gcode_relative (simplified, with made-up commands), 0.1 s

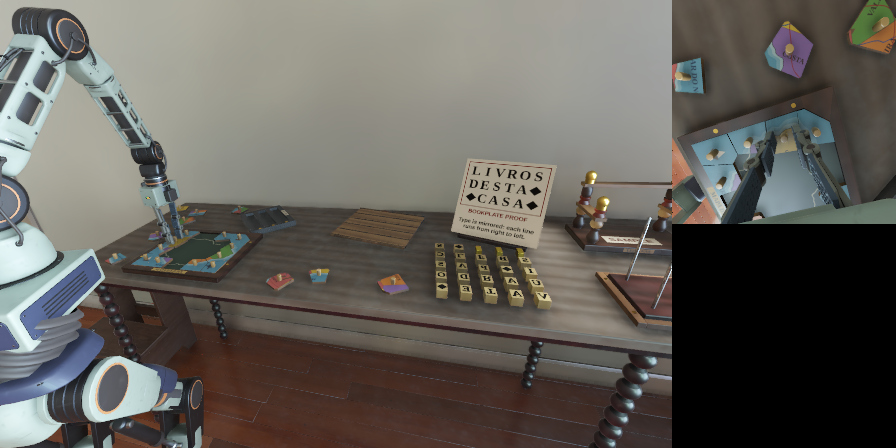R 451 -108 41, 0 0 -100, 92 -39 0, 30. Base. Camera -556 -602 488, 91 -5 -42, -9 -99 -7

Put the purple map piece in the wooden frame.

G91 G1 X0.2 Y0.5 Z11.0 A0.0 B0.0 C-0.2 S29.7
